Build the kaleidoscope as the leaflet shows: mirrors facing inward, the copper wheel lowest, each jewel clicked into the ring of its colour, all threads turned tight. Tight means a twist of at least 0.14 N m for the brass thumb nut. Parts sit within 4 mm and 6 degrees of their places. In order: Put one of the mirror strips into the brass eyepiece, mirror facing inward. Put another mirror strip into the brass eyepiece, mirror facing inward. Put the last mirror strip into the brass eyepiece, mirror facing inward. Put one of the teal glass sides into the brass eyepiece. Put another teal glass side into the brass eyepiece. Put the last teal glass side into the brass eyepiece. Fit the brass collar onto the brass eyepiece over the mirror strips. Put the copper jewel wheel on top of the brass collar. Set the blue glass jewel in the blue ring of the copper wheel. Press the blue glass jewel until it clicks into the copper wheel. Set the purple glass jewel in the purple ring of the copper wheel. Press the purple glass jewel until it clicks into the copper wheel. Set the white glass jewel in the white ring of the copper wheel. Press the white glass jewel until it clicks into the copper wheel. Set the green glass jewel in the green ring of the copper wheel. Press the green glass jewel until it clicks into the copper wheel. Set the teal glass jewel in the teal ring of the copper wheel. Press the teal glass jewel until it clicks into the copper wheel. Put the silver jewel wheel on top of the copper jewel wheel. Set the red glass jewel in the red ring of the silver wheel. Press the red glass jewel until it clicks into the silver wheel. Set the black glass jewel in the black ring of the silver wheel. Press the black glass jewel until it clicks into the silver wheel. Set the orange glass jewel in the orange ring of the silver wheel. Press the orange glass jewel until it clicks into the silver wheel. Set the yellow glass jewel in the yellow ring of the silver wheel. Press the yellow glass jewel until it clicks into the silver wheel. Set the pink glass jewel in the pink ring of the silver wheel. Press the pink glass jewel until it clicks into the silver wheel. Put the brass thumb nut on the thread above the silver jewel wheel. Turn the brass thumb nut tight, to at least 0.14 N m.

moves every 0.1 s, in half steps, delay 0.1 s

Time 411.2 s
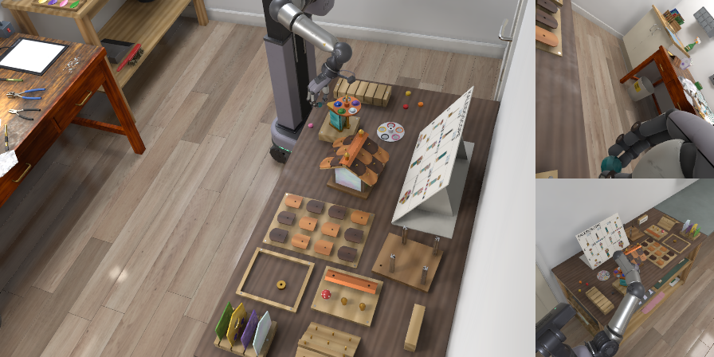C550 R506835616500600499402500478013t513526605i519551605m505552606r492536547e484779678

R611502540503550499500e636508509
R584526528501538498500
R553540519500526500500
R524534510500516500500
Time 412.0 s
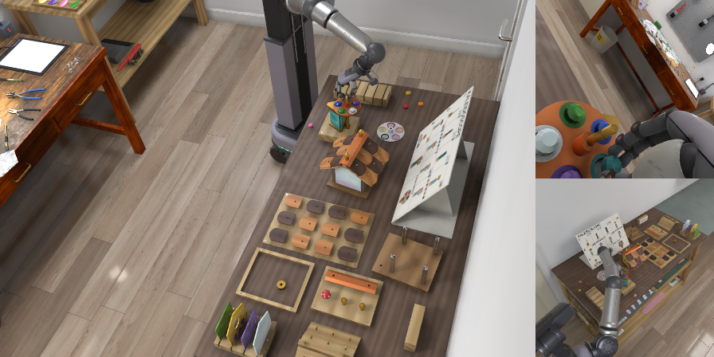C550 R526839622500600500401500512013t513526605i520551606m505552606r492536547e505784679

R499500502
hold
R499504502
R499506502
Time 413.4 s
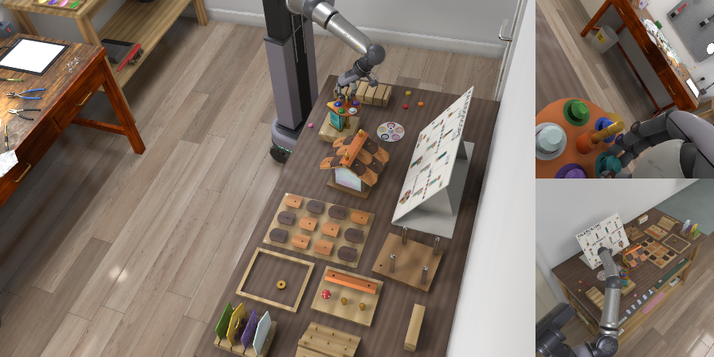C550 R526841622500600500401500512014t513525605i520551605m505552605r492536547e505784679

R499496502t500498500i500503500m500502500
R499486502t500497500i500504500m500504500
R498478504t500496500i500505500m500505500
R489476504t500495500i500507500m500506500r500499504
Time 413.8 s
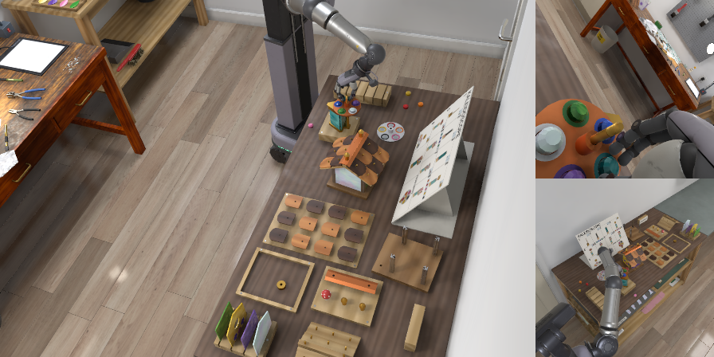C550 R526840622500600500401500512020t513522605i520554605m505555606r492536547e505784679

R480482506t500497500i500505500r500498505
R473492506r500498505
R473498506r500499504
R483500504500498500500i499500500r500500503
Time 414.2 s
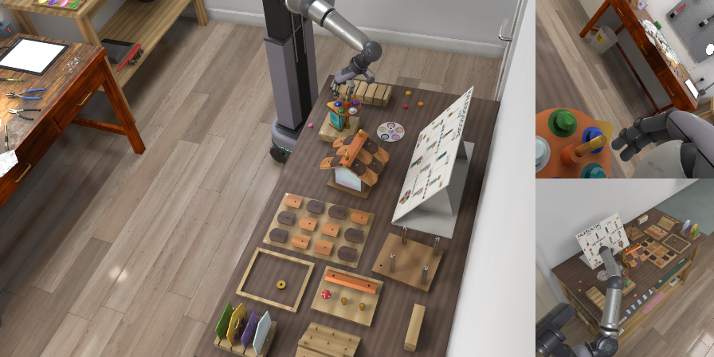C550 R522838623500600500401500512029t513519605i520560605m505560606r492533553e501781679

hold
R498498504r500500502
Rr500500501
hold
hold
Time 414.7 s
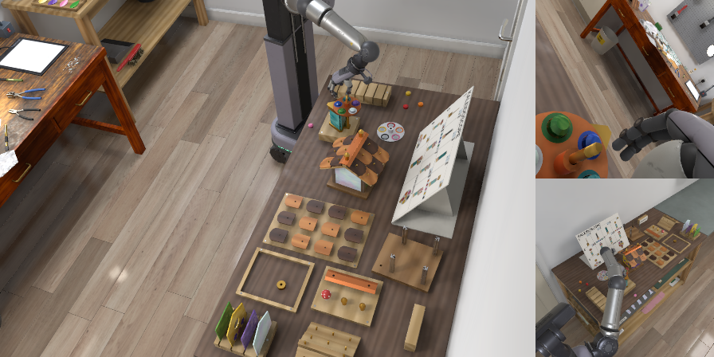C550 R521838623500600500401500511029t513519605i520560605m505560606r492534555e500781679

R501502503
R500504504
R500510504
R498516504
R498522504
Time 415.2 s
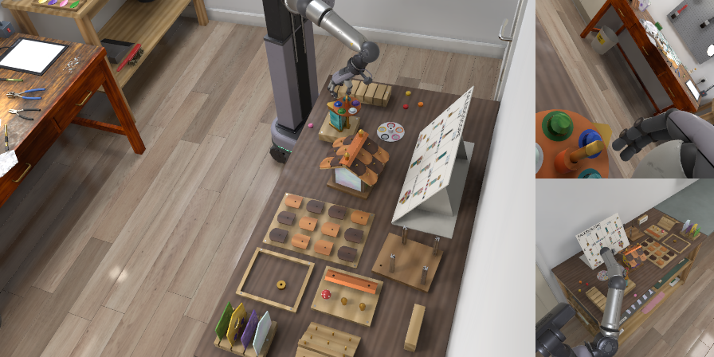C550 R521839623500600500401500511029t513518605i520560605m505560606r492534555e499781679

R499528502t499501500
hold
hold
R498524499
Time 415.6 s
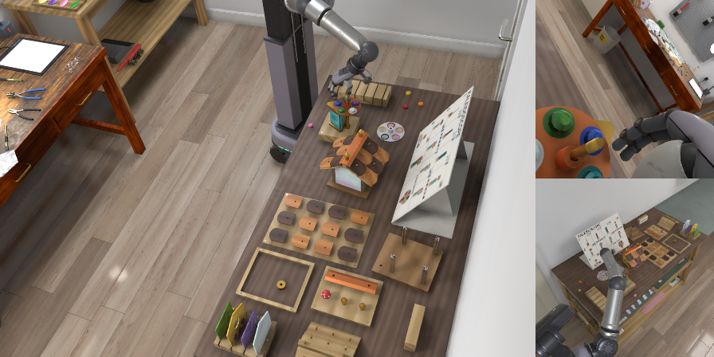C550 R522840624502600499401502511029t514519604i520560605m505560606r492534555e499781679

Rt497501500
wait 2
R502494501503498503500
R514468504503492503500t497501501
R550458515502472505500
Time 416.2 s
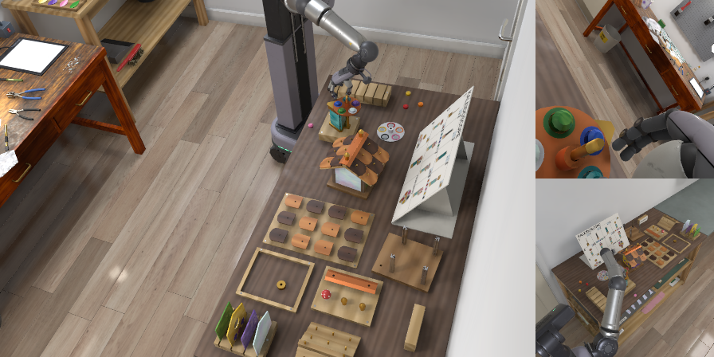C550 R522839623502600500401502510028t512519604i520560605m505560606r492534555e499780679

R592462529500452504500t499500500
R624484535499432502500t501500500
R635504520500420500500
R629516489500414500500
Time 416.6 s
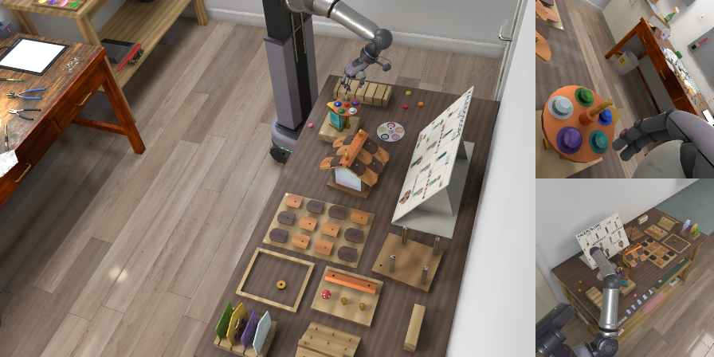C550 R537834627500600500402500482028t511520605i520560605m505560606r492534555e505777683

R615520461500412500500
R601528439498410499500
R584542428498410499500
R565570432498412499500
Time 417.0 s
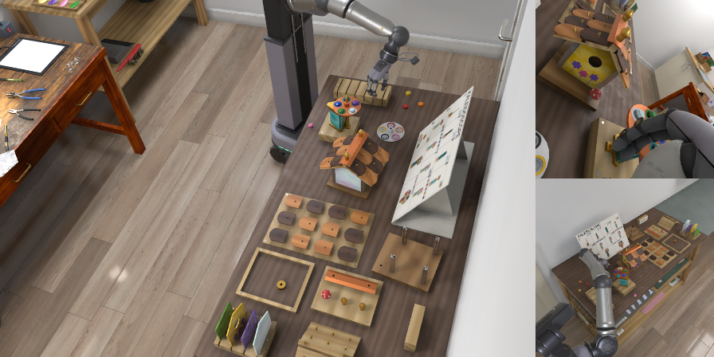C550 R556839621500600500424500435028t512520605i519560605m505560606r492534555e516781685

R546594444498414499500
R529608465499424497500e478538471
R516606479499436497500
R507594490499452497500
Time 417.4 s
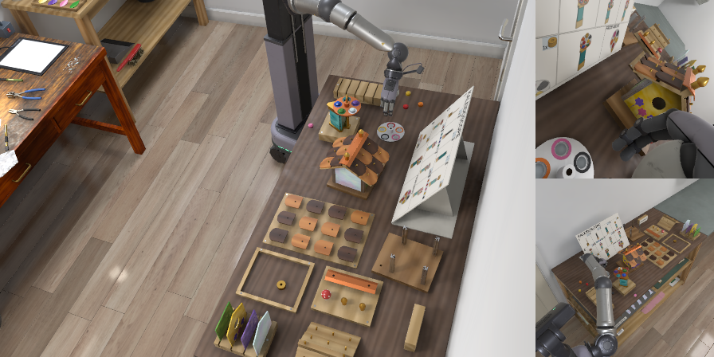C550 R565855611499600500463500407028t512520605i519560605m505560606r492534555e518789682

R503576497498464499500
R500548500500480500500
R499524502500490500500
hold
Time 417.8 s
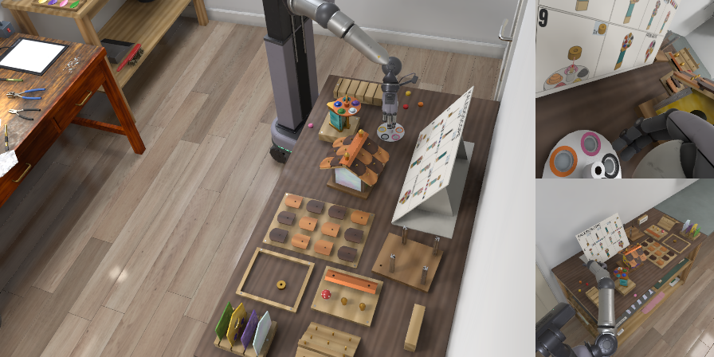C550 R565867610500600500482500402028t512520605i519560605m505560606r492534555e516793679

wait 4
R499496502
R497496501
hold
hold
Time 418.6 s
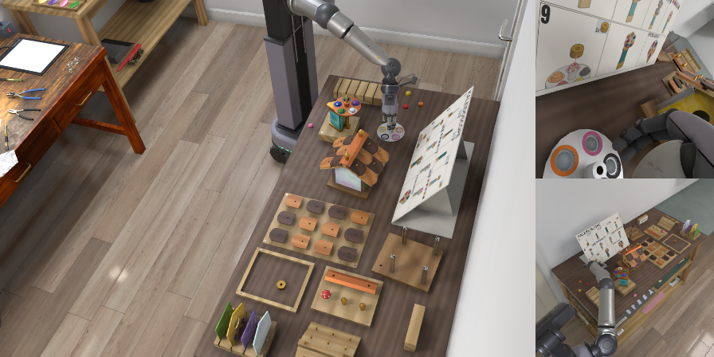C550 R565867610500600500482500402028t512520605i519560605m505560606r492534555e515794679

hold
R501518503
R501536503
R499546502
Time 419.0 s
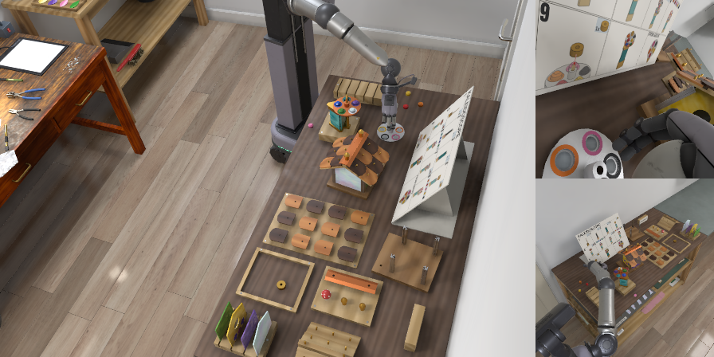C550 R565869610500600500483500402028t512520605i519560605m505560606r492534555e515794679

R499540502
R498524504
R500510504
hold
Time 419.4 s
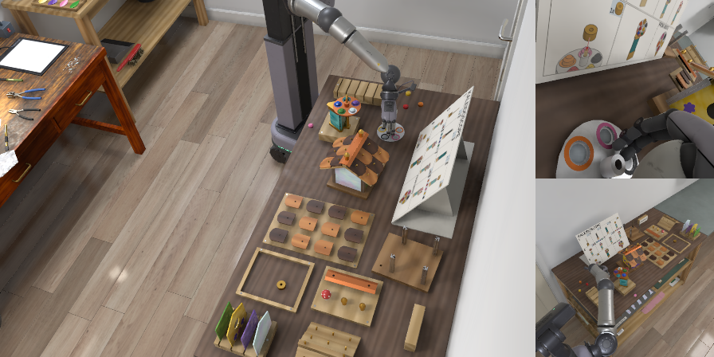C550 R565875610500600500482500402028t512520605i519560605m505560606r492534555e517798679

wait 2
Rt501506500i500495500m500494500
hold
Rt500506500i500495500m500494500
Rt500505500i500495500m500494500
